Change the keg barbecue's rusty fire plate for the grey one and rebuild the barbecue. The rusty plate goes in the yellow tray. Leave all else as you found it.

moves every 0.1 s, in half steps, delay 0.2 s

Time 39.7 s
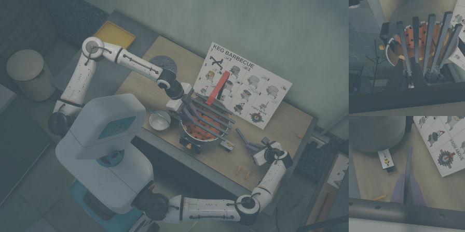C567 R601897381471582549586500552012e574815296 L535854395549582471551500586021e432790441

R500548506
R499532502500500500510
R500514500
R500502500
hold
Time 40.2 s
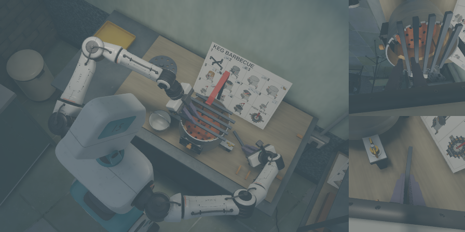C567 R601914384472582550587500549012e574825302 L535854395549582471551500586021e432790441

hold
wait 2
L504506498
L510516495500502500500
L513526490
L518532489
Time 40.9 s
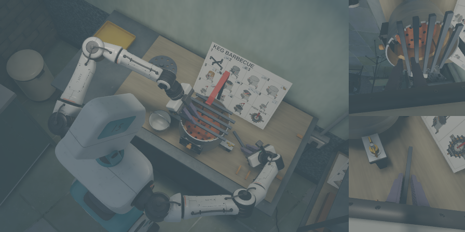C567 R601915384472582550587500549022e574825302 L535855395549582471551500586021e432790441

L516528490498500499500
L511520493
hold
L501502498
hold
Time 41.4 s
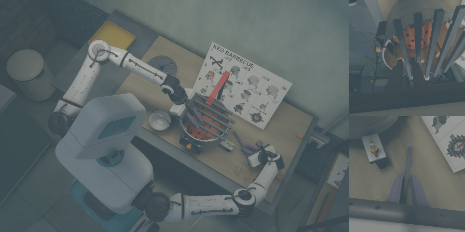C567 R601915384472582550587500549022e574825302 L539862393549582470552500586021e437794440

L498500499500500500479
hold
L500500500
hold
hold
hold
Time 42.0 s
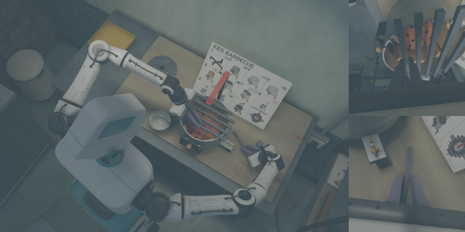C567 R601915384472582550587500549022e574825302 L539862393549582470551500586012e437794440

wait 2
R500488500 L500488500
R500472500 L499474504
R496448499500498500500 L495458525500496500500e483482501
R489428501500494500500 L487452549501490498500e468478507
R477412502500486500500 L479456577500486497500e453486515
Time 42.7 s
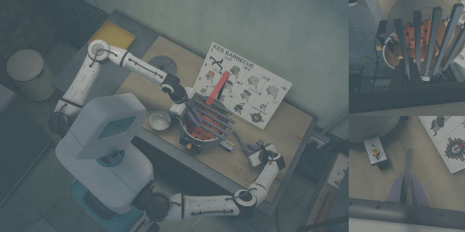C567 R601911384472582550587500549022e574823301 L539859393549582470551501586012e436793440

R467404501498480499500 L475470594498484499500e446496520
R461400503500476500500 L471484604500482500500e446504520
R461400503500476500500 L471492604500482500500e449506517
R458404503500476500500 L470504603500482500500
R454404508499478502500e493458505 L470518600500482500500
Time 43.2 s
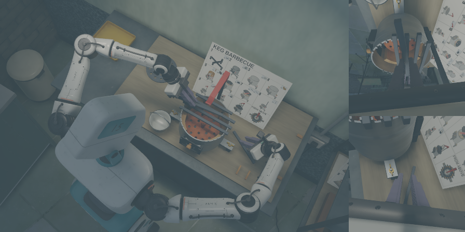C567 R593886385465582545578499562022e574811296 L532851417553582478539500592012e424791444

R450408510499478502500e494458513 L469536595500484500500
R444412513499478502500e491462511 L470554585500486500500
R432424515500478503500e491466511 L474574565
R419436521502480501500 L479590540501496498500
R410452523500482500500 L482600521
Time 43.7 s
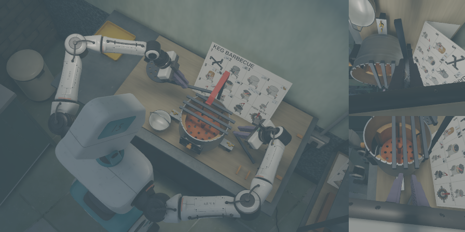C567 R579861387457582537564499577022e572800297 L524860442555582485525501597012e412797448

R405468525500486500500 L484602510500502500500e496542507
R410486526500488503500 L485602505
R424502525500490503500 L485604505500502500500
R449514517 L485604505500504500500
R472518511 L485600505e510550501
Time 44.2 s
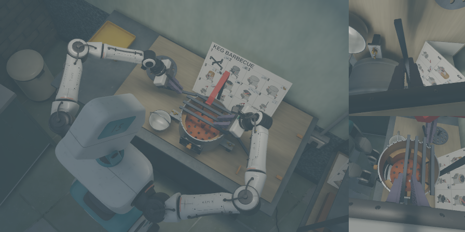C567 R557851393452582531553499585022e570793299 L520885446556582485525501597012e410810451

R490512505 L490586502
L494568500
R500500500 L496548502
L499530502501502498510
L500512500
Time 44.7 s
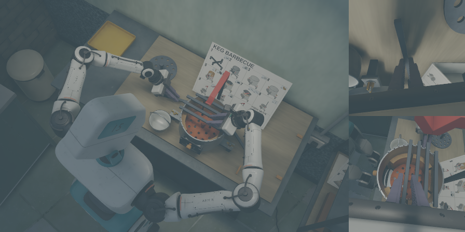C567 R550854396451582530551500586022e570793302 L517910447555582484527501596012e412823451

L500502500500500500500
hold
hold
hold
R496506502
R490516505
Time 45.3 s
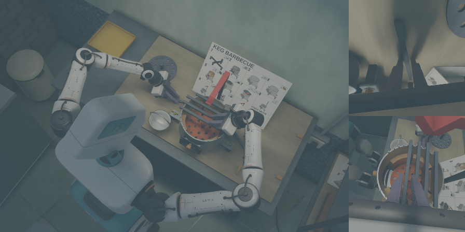C567 R550854395451582530551500586022e570793302 L517914448556582484528500596022e412826450

R484528510
R481532513
R484528510
R489520507e498498509
R495510503e498496506
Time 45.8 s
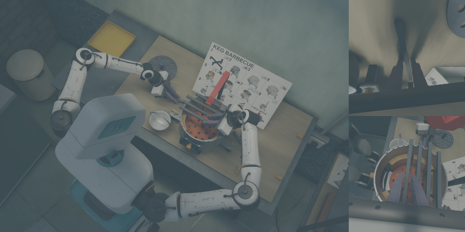C567 R546860398451582529551500586022e571795303 L517914448555582484528500596022e412826450

hold
hold
R500500500500500500479
hold
hold
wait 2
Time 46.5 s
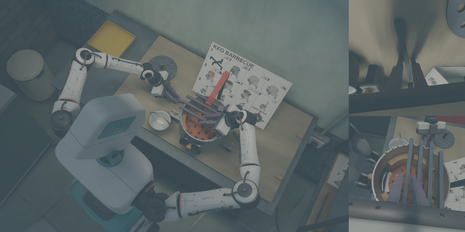C567 R545862398451582530551500586022e570795304 L517914448555582484528500596022e412826450

hold
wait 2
R500488500 L500488500
R503474500 L501472498
R523456501500506500500 L501446496
R548450499500512500500 L501426493500502500500e489452504
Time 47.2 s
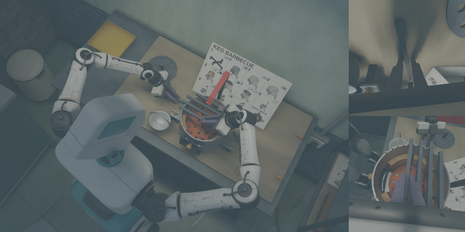C567 R545862398451582529551500586012e570795304 L517914448555582484528500596022e412826450

R577456500502520501500 L506410487500504500500
R598468499502526501500 L511402478500506500500
R606482499500528500500 L511398475499506502500
R606496499500526500500 L511398475499506502500e498450496
R605514497500526500500 L511398475500506500500e502448494
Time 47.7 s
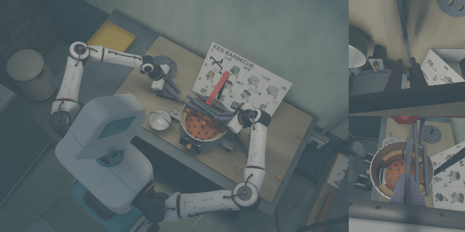C567 R558852398454582535561500580012e570793302 L518896445555581483529500596022e409814451

R603530496500526497500 L512400471500508500500e506452492
R595548494500522497500 L518404463499508502500
R583562492501518498500 L529408454499510502500
R567578489500516500500e507534511 L540418444500512500500
R550590485500512500500 L544430435500512500500
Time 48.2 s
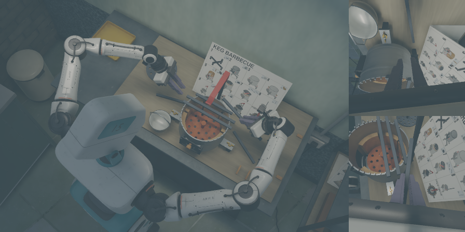C567 R589856397465582545579500561012e571798304 L521866437554582479536500593022e411801449

R534596482501508498500 L549450427500514500500e559474480
R525598480501506498500 L555474420500516500500e568482476
R522598480500506500500 L555498426498514499500e566496478
R521600481500506500500 L550516438498510499500
R521600481498506499500 L535526462
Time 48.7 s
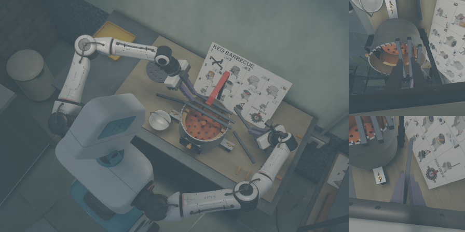C567 R602881393470582549585500553012e573810305 L534850419550582473547500588022e425794444

R521596481 L521522481501502498500
R514582486500504500500 L508514494
R509566492
R504546495
R500530500500500500510
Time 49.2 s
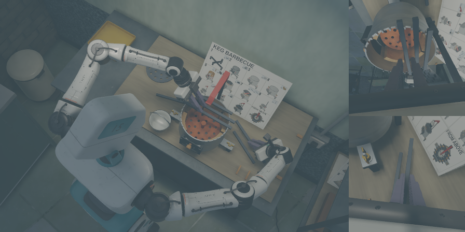C567 R607907389471582550587501549012e573825310 L543854409549582470552500586022e435796441

R500514500
hold
hold
hold
hold
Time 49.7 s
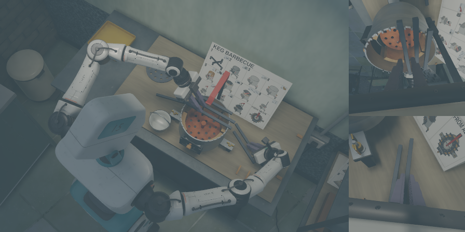C567 R607915388472582550587500549012e571831312 L543854409549582471552500586022e435796441

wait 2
L504506498
L508514494
L515526489
L520532488
L518528489
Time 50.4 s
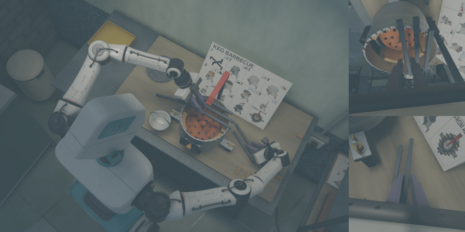C567 R607915388472582550587500549022e571830312 L543856409549582470552500586022e436796441

L512518492
L505510497
hold
hold
L500498500500500500478
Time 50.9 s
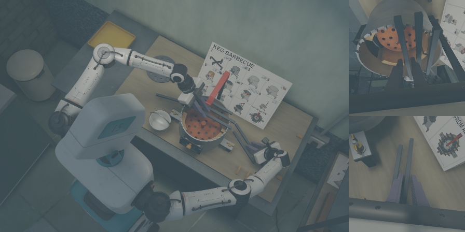C567 R607915388472582550587500549022e571830312 L547862406549582470552500586022e440800440

hold
hold
hold
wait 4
R500488500 L500488500e500488497
R500472500 L497472503e494482498
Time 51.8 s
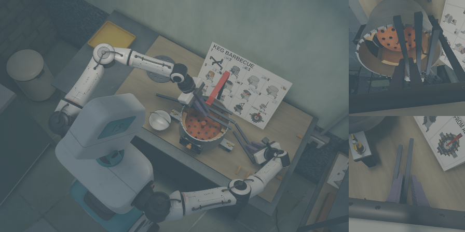C567 R607915388472582550587500549022e571830312 L547862406549582470552500586012e440800440

R497448503501498498500 L486456522500496500500e480480504
R491430511498494499500 L471450549498494499500e459482515
R481416526500488500500e502450510 L456456573498492499500e444488523
R470412538500482500500 L446472588500490500500e435496526
R467410542500480500500 L445490595500488500500e434504525
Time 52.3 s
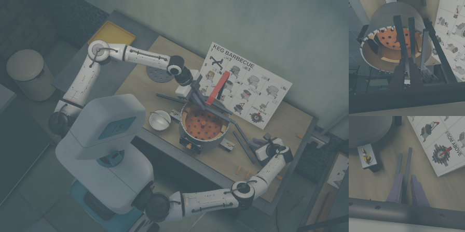C567 R606902390471582549586500552022e573824309 L543853413550582472549500587012e436796441

R463410540499480502500 L447508596500488500500e437512522
R459410539500480500500 L449528593500486500500e442524522
R453412536500480500500 L453546589500486500500e449532520
R449414532500480500500 L461568574500490500500e461532514
R444418531500480500500 L469586561500490500500
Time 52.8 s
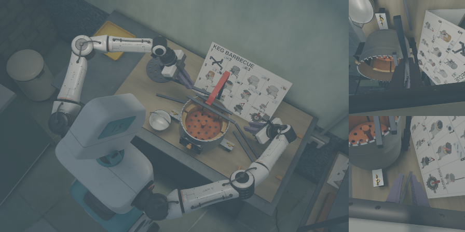C567 R596878401463582543575499566022e571811317 L528855439553582478538500592012e419798447

R435424526500480503500 L479598540500492500500
R425430520500480503500 L484604525500494500500
R414440511500480500500 L489606517500494500500e496544505
R407454505500480500500 L489606517501494498500e500542503
R411474503500484500500 L488608514503496500500
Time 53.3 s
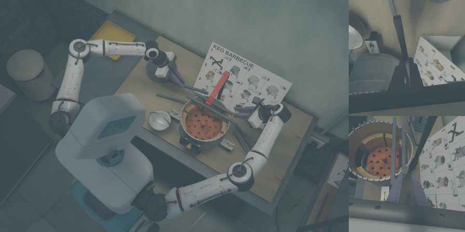C567 R578857408455582535561500579022e568801321 L522880451554582481531501595012e412810450

R422492505502488501500 L488606514502496501500
R448506506500492503500 L492590509500496500500
R472514505 L495574506e511538496
R488512505 L497552503
L499534502500498500510
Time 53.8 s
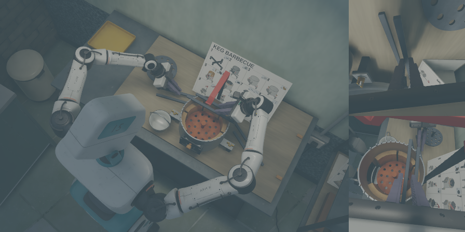C567 R560853408452582530552500585022e568795317 L519906455555582484528500596012e413824450

L500514500
L500504500500500500500
hold
hold
hold
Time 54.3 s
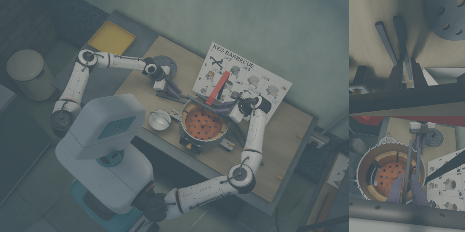C567 R558854409451582529552500586022e568795318 L519914455555582484527500596022e415828450

R496508502
R492516506
R485526511
R481532513
R484528510e499502507
R489520507
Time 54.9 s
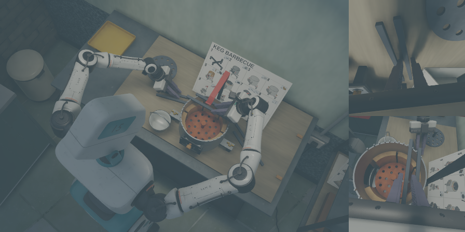C567 R556859411451582529551500586022e568797319 L519914455555582484527500596022e415828450

R493508505
hold
hold
R501500498501500498478
hold
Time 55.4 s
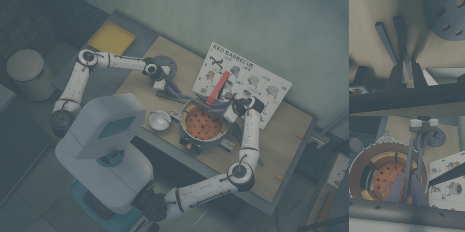C567 R554862412451582529552500586022e568797320 L519914455555582484527500596022e415828450

R500500500
hold
hold
hold
hold
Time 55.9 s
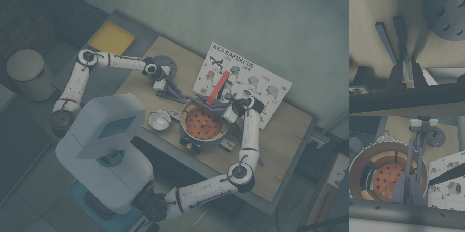C567 R554862412451582530552499586012e568797320 L519914455555582484527500596022e415828450

hold
R500488500 L500486500
R503474497 L500470500
R514458486 L500448494
R533450470 L497430485500498500522
R554456452 L498414469500494503500
R567468436 L495408456500492503500e483424501
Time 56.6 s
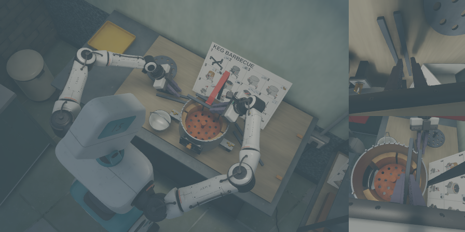C567 R555858411452582530551500586012e568795318 L519908454555582484527500596022e413825450

R574476432 L496408449500492503500e487420497
R574480432 L496410446500492503500e492430494
R574482432 L498412443499492504500e495436490
R575484430 L501414440499492504500e500438487
R575484430 L505416436499492504500e507434482
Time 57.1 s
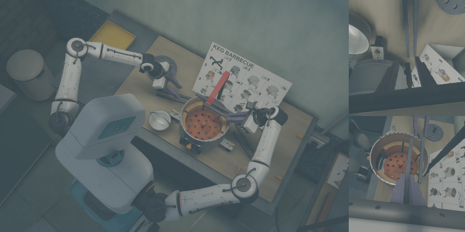C567 R571850397451582530552499586012e570795308 L518886444555583488521500598044e409806450

R574484432 L507420433500492503500e515436479
R569486438 L515432426500492503500e529440475
R558488447 L525444419499490504500e546444471
R542492463 L539464415499488504500e565450464
R525496477 L550486414500488503500e582458457
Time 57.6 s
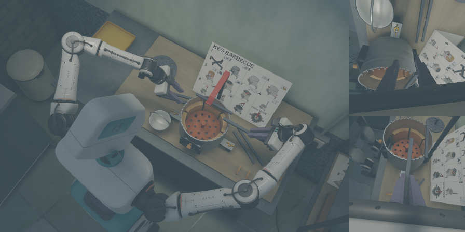C567 R593845376451582530552499586012e571797305 L520862425553585494512500599044e412788445

R512498489 L558518423500490503500e593478456
L563540438500492503500e593498458
L558560463e580520471
L548564483e560530482
L532552496
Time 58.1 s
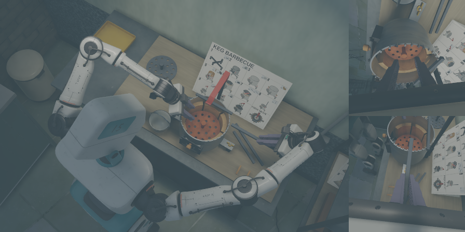C567 R600844370451582530552499586012e571798308 L534862404550587499502500600044e435780434

L518532500
L507514501
L502506501
hold
hold
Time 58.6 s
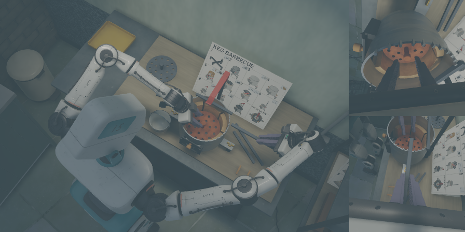C567 R600844371451582530552499586012e571798309 L542873402550587499502500600044e445785431

L504510501
L513522500
L523536498
L527544499
L524540499
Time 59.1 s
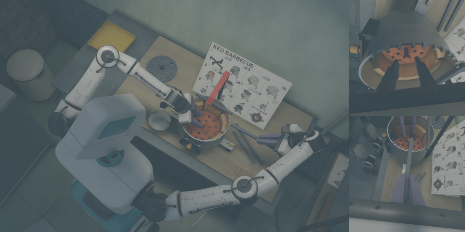C567 R599844371451582530552499586012e571798309 L542875402550587499502500600044e446787431

L516528500e518514491
L507512501
L503502500
hold
L498500499500500500460
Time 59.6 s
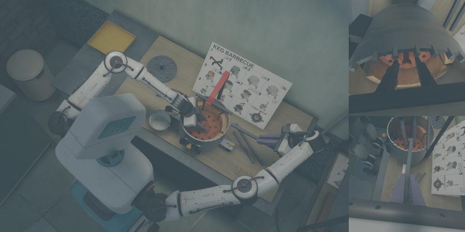C567 R600844371451582530552499586012e571798308 L548884402550587499502500600044e452793429

L498500499500500500460
L500500500500500500460
hold
L500500500500500500468
hold
hold
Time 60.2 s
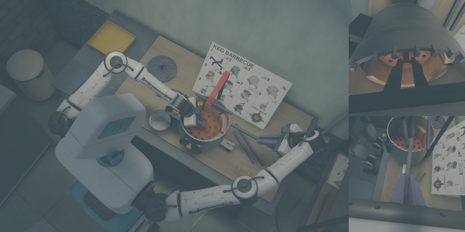C567 R600844371451582530552499586012e571798308 L548884402550587499502500600023e452793429

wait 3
L500488500
L500474500
L503448500
L501430498
L499422502
L497426500e481466497
L495434493503500497500e484462491
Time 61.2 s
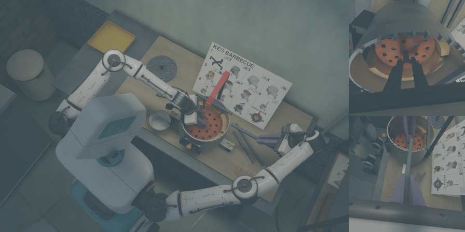C567 R600844371451582530552500586012e571798309 L548878402549587499502500600023e450790429

L490442484504500495500e489464488
R498498499 L488444480504500495500e486464488
L489440482504500495500e485464487
L491436489504500495500
L495432496504500495500
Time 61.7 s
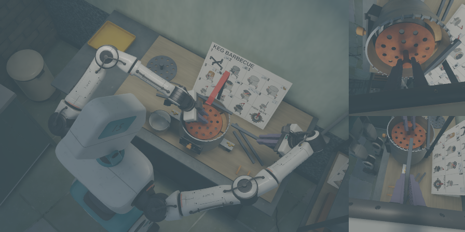C567 R600844371451582530552499586012e571798309 L547860399551586501502498600023e446781427

L498442499
L500460497503500497500
L500480500
L500490500
hold
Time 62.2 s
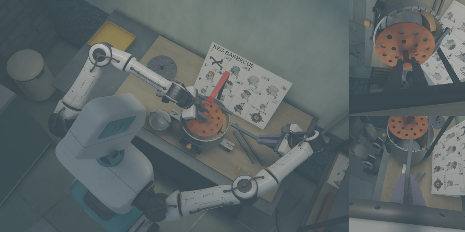C567 R600844371451582530552500586012e571798309 L546846398553585504502495600023e443775426

hold
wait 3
L497494497
hold
hold
hold
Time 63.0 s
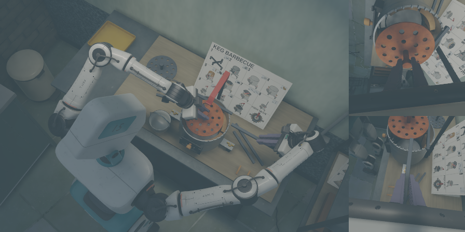C567 R600844371451582530552499586012e571798308 L546846398553585504502495600023e443775426

L489494509501498498500
L478494520501494498500e478490507
L459494539500492500500e462488517
L443496554498488499500e444488526
L430496569498486499500e429490531
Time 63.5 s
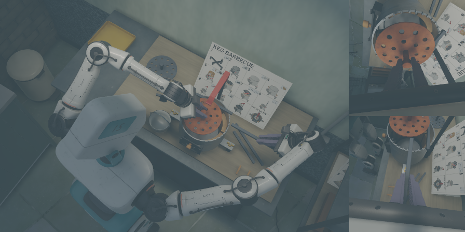C567 R600844371451582530552499586012e571798308 L543846401553585506499494600023e440774426

L424498574499484502500e423496532
L422498576499482502500e420500529
L421502577500482500500e420506526
L422502576500484500500e418508522
L422506576500484500500e421512519
